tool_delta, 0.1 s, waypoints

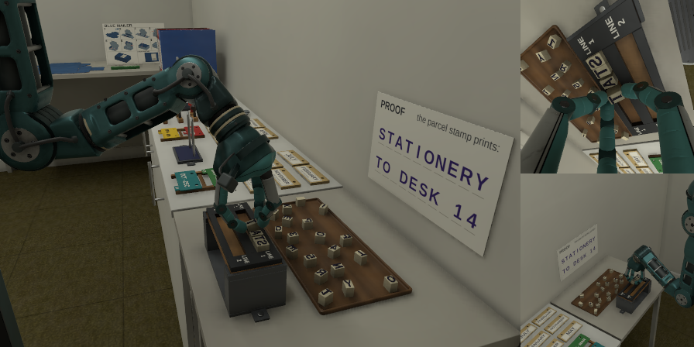R -3 328 582, 19 98 7, -74 9 67, 14, tips 0 -8 152, 25 14 153, -7 4 153. Base. Camera 1173, 0 39 92, 100 0 0

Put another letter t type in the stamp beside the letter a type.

R502500502497504500486t500503499i493496498m504497498 B500500500
